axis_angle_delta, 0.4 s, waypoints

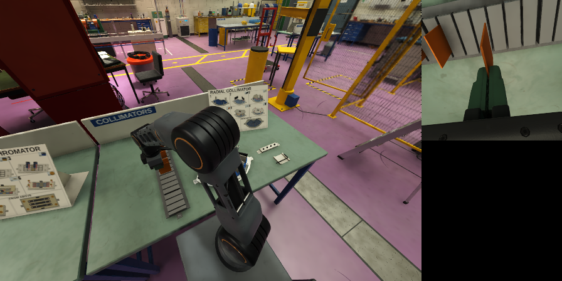R 453 177 139, 1 0 -100, -100 2 -1, 1. Base. Camera 13 130 675, 63 -32 -71, -45 -89 0

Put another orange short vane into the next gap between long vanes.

position: -3.2 -6.8 3.6; rotation: 0.00 0.02 1.00 18.7; gripper: 0.0
base: 0.0 0.0 0.0
